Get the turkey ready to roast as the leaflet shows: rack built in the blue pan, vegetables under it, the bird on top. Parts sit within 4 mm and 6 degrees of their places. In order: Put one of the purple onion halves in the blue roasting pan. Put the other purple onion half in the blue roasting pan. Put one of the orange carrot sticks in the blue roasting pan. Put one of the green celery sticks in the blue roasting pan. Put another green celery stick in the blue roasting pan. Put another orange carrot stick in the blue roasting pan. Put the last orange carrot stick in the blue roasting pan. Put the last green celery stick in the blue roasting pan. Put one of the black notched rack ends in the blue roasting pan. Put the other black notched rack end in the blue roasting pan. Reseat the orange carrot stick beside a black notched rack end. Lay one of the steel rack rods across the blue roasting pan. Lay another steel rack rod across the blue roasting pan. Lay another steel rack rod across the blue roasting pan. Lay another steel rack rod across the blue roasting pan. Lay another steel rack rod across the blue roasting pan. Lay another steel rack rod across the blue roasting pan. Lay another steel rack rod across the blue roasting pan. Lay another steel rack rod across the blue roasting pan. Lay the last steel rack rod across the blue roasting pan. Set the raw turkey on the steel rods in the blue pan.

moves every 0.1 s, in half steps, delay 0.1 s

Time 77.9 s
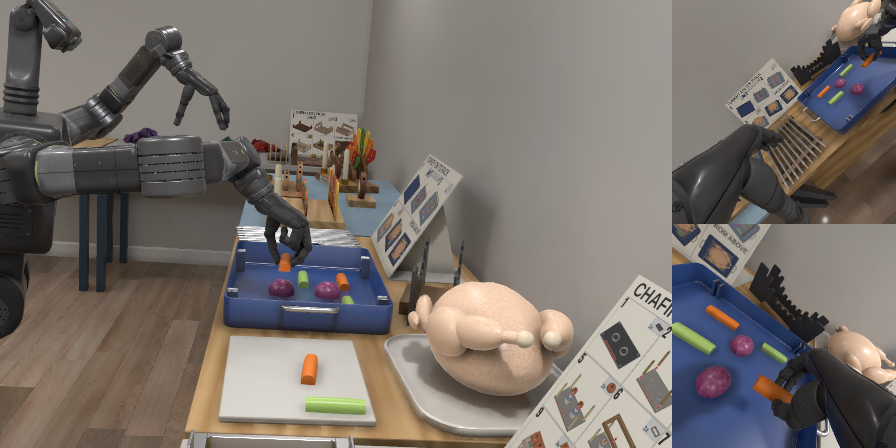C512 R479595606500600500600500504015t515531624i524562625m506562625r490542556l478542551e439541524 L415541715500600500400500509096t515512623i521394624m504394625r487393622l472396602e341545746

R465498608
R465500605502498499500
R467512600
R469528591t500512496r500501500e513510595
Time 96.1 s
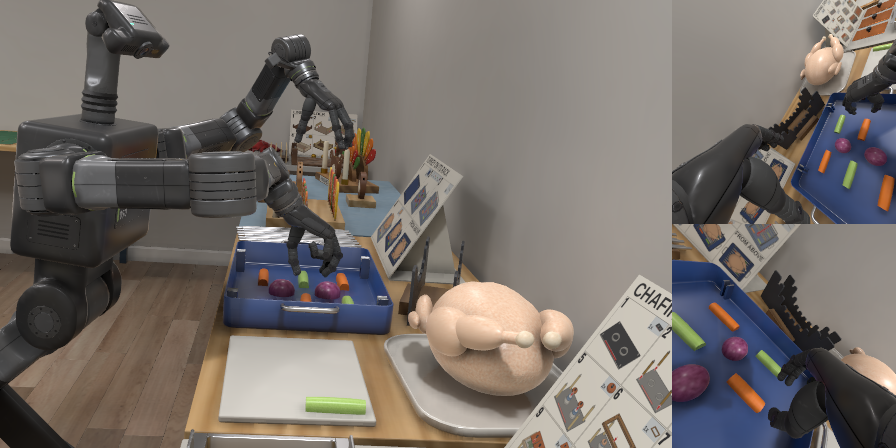C512 R493597597501600500595499530039t515519624i524574625m506574625r490540566l479539560e458544510 L492542666500600500413500549096t515512623i521394624m504394625r487393622l472396602e438545725

R513494390500462500500e427510399
R513498390500462500500
R513498390500462500500
R512500388500460500500
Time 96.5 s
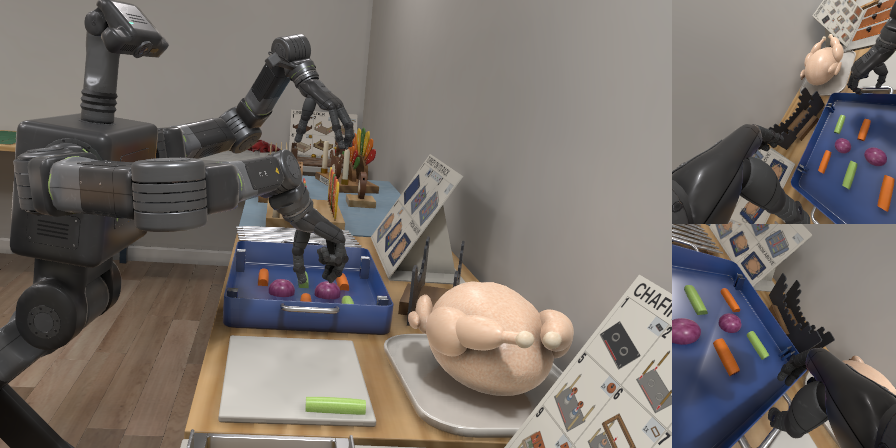C512 R496595575500600500584500555039t515519624i524574625m506574625r490540566l479539560e444546488 L492541665500600500413500549096t515512623i521394624m504394625r487393622l472396602e437545725

R512498388500460500500
R513498390500462500500
R513498390500462500500
R512498388500460500500
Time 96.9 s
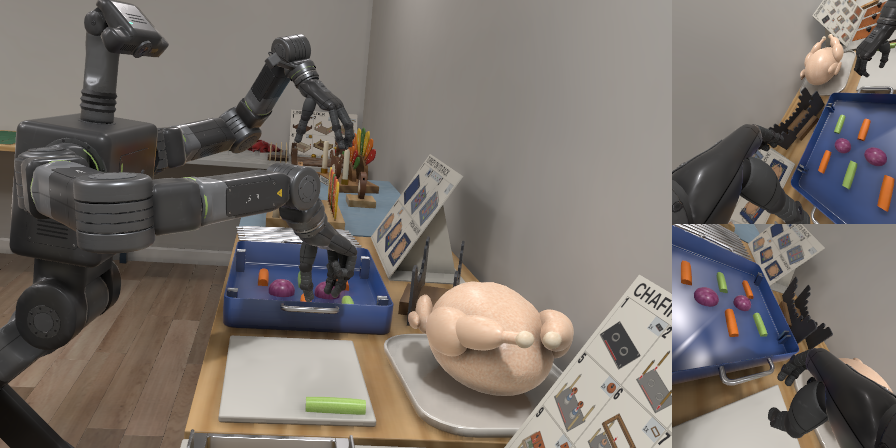C512 R499595552500600501566499575039t515519624i524574625m506574625r490540566l479539560e430550477 L492542665500600500413500549096t515512623i521394624m504394625r487393622l472396602e437545725

R513498390499460498500e477510486
R513498390499460498500e489506493
R513498390498460501500e504504502
R512498392498460501500
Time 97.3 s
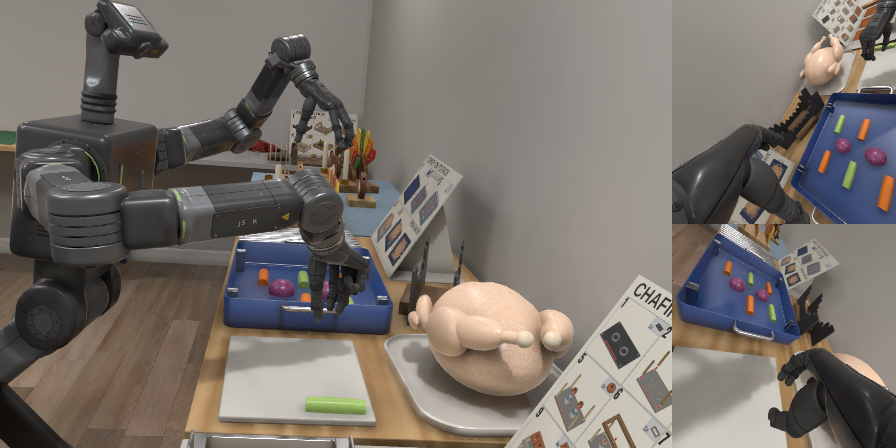C512 R502595529500600501543499590039t515519624i524574625m506574625r490540566l479539560e425553473 L492542665500600500413500549096t515512623i521394624m504394625r487393622l472396602e438545725

R511500391498460501500
R511506395499462498500
R511516402499464498500
R509526415498466501500
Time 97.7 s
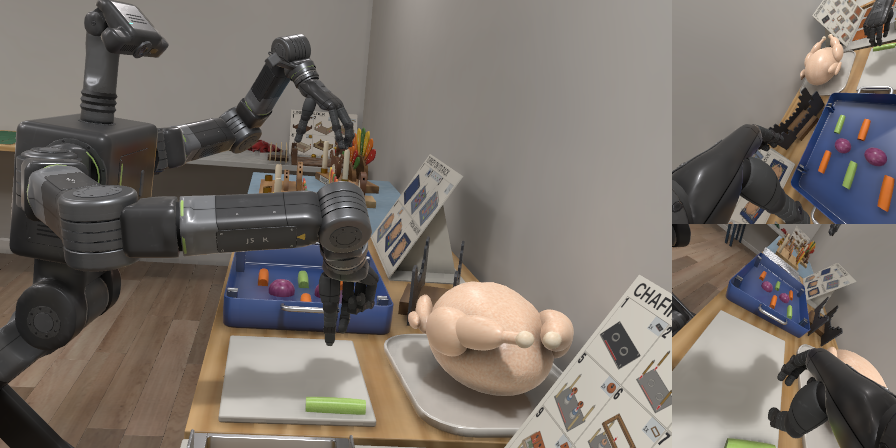C512 R505596506500600501516499599039t515519624i524574625m506574625r490540566l479539560e429555476 L492542665500600500413500549096t515512623i521394624m504394625r487393622l472396602e437545725

R507528442497474502500
R504524465496482500500
R500514484497490499500
hold
